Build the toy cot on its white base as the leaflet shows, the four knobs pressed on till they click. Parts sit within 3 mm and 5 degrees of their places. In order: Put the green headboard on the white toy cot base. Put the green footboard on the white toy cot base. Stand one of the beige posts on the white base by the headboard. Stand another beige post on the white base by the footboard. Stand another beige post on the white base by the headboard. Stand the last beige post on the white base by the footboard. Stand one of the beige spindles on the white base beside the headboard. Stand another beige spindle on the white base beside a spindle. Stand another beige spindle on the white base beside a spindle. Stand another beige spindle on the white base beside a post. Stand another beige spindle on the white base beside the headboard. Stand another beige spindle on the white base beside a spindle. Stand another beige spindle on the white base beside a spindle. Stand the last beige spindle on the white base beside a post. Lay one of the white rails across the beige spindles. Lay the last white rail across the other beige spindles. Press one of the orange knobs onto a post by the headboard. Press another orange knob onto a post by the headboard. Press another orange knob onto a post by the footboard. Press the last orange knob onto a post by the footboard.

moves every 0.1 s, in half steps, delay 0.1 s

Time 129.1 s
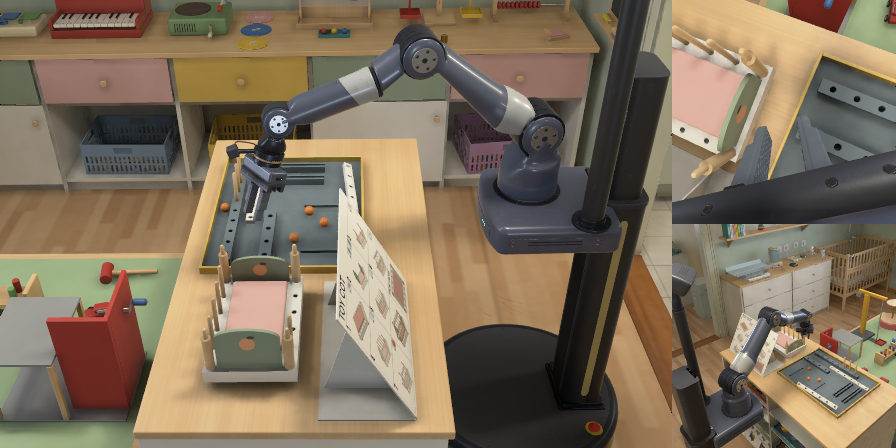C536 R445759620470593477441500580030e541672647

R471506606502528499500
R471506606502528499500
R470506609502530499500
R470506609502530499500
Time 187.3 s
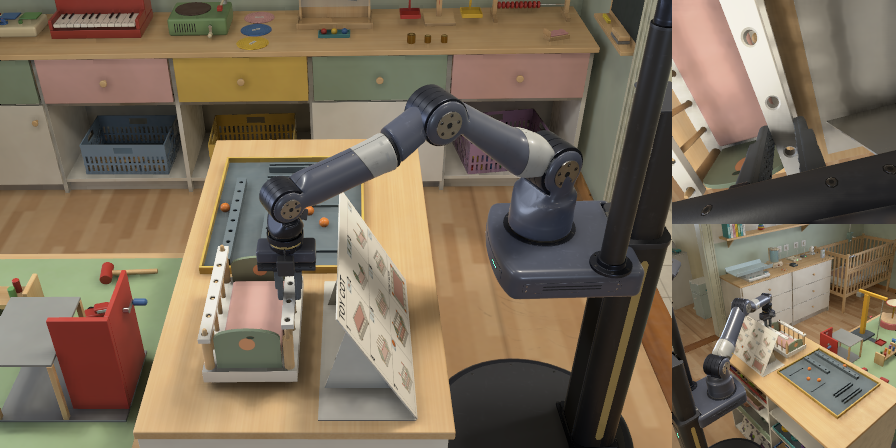C536 R471759547500600501600500501023e544678585

R498508507
R498508507500502500500
R499508506
R502506503
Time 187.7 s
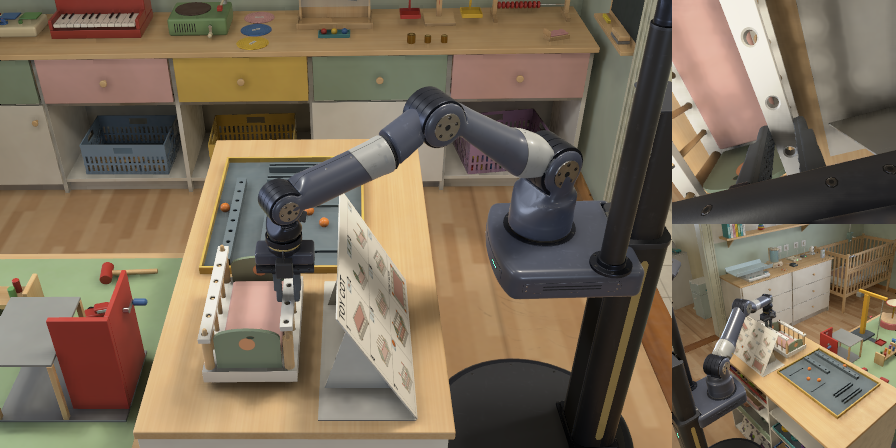C536 R471761548500600501600500500023e543679585

R502508503
R501508502
R501510502
R504508502
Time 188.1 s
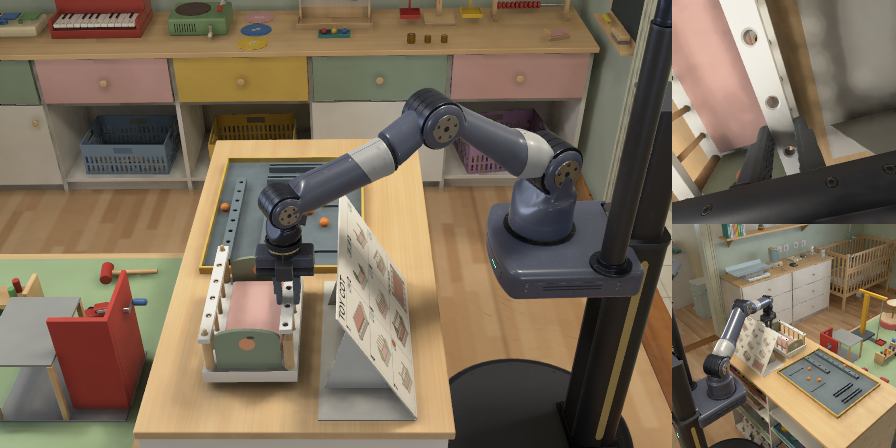C536 R470764548500600501600500500023e543680585

R504508502
R502508503
R501510502
R501508502
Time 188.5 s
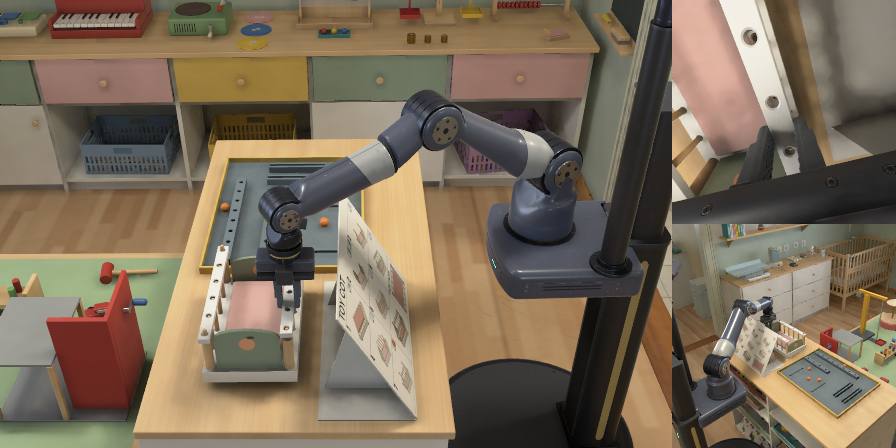C536 R471766548500600501600500500023e542681585

R502508503
R502508503
R502508503
R501506502
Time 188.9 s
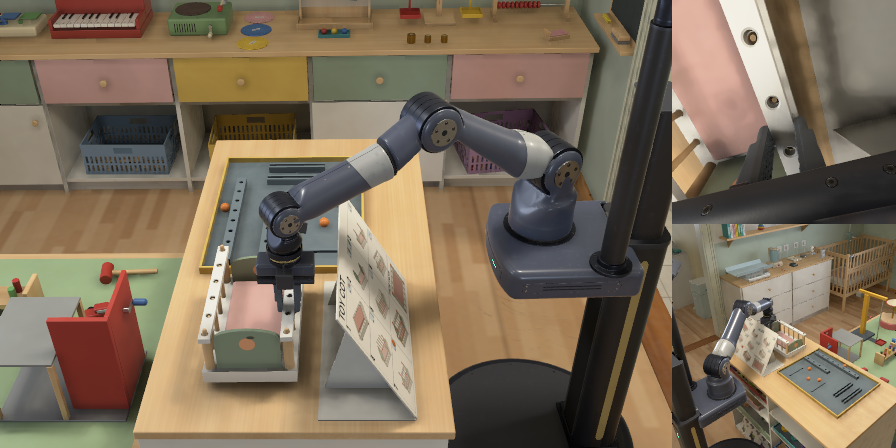C536 R471768548500600501600500500023e542682584

hold
hold
R504502502500500500519
hold
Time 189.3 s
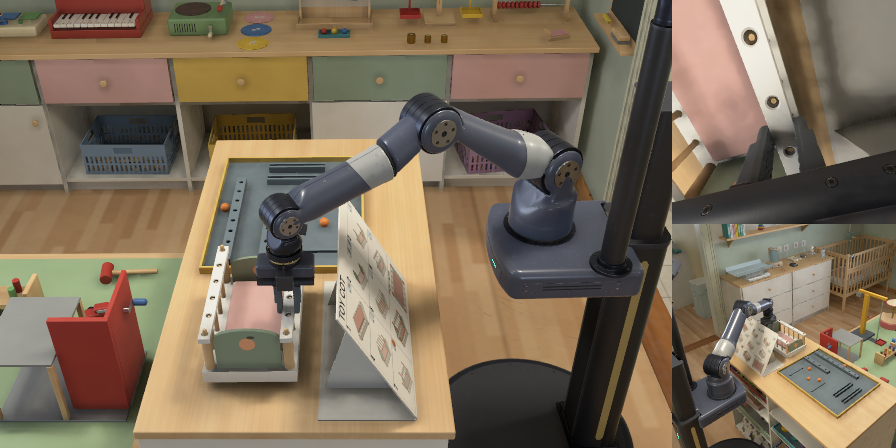C536 R470769548500600501600500500023e542682584

hold
R501498502
R501496502
R502484503
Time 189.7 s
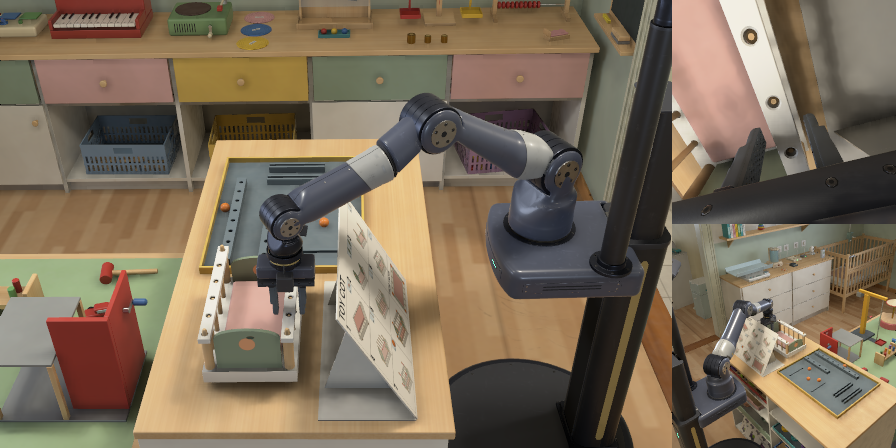C536 R471770548500600501600500500042e542682584

R500470507500498500500
R494464528504492499500
R485468552508484501500
R475478580511476501500
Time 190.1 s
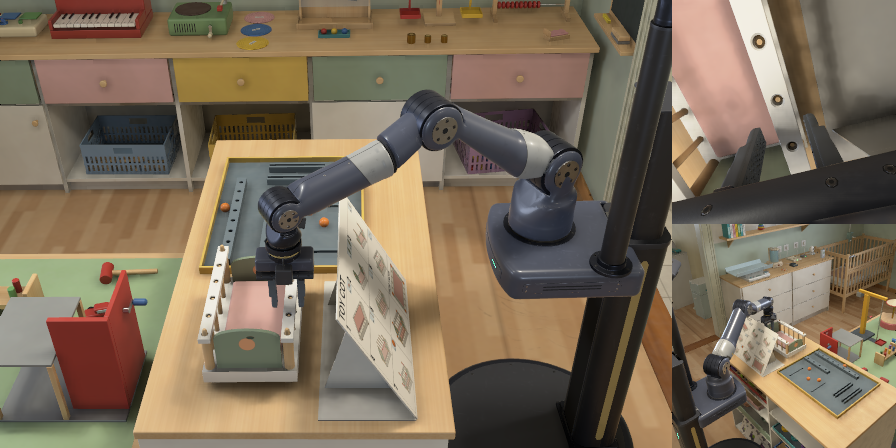C536 R470765550500600502600500502042e542680585

R469490597513470500500
R466500604514468502500
R465504605514466505500
R465506605515466506500
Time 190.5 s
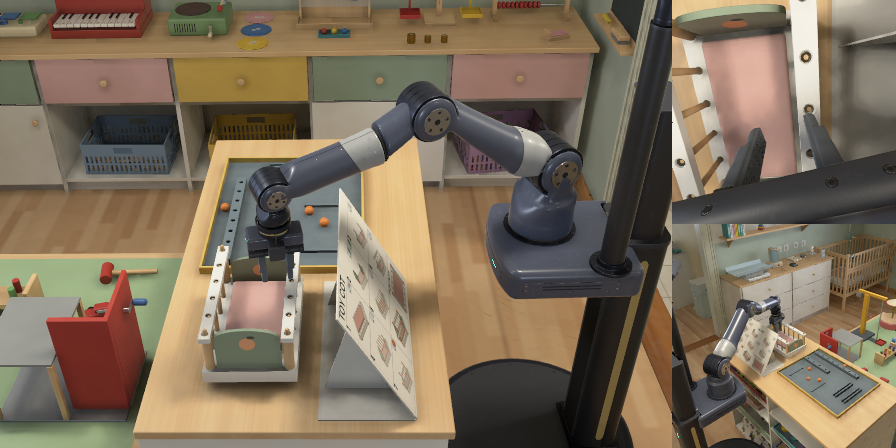C536 R463763569498599511597500523042e540679592

R465508605515466506500
R465510605515466506500
R464510604513468507500
R462512602512468509500
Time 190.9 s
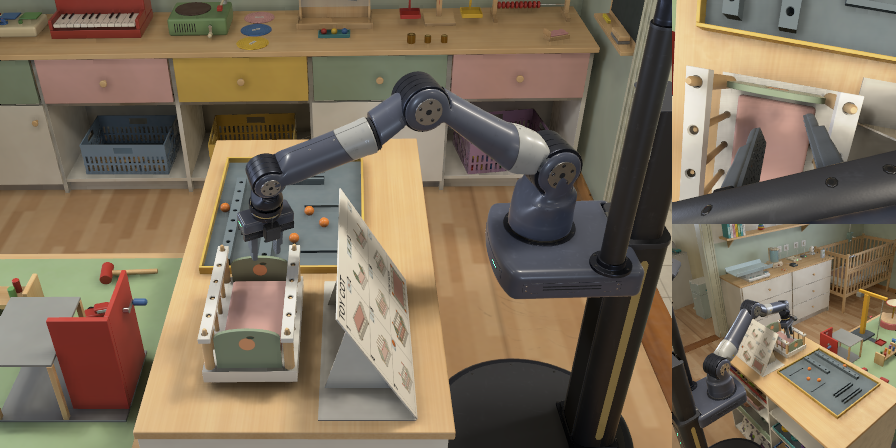C536 R454765592489597520588500547042e538678601

R464514601512468509500
R464516601512468509500
R463516599510468510500
R463516599511466511500
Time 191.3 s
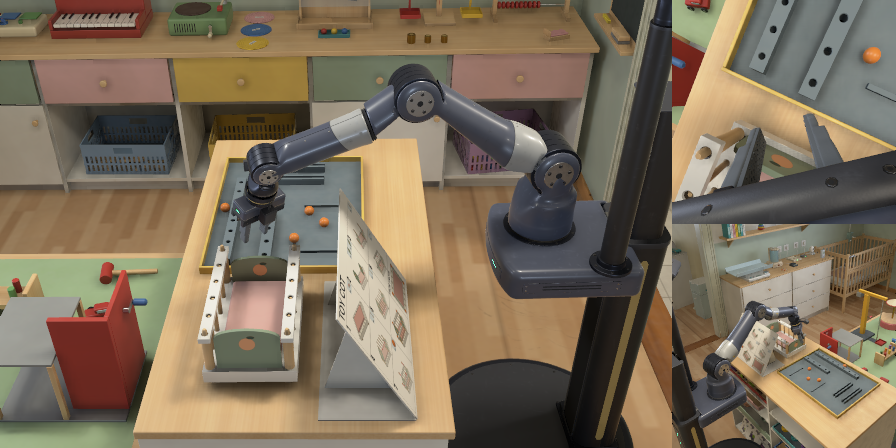C536 R446768613478595524574500567042e536678610

R463516599510466513500
R463518599510468513500
R463518596507468512500
R463520596505468514500
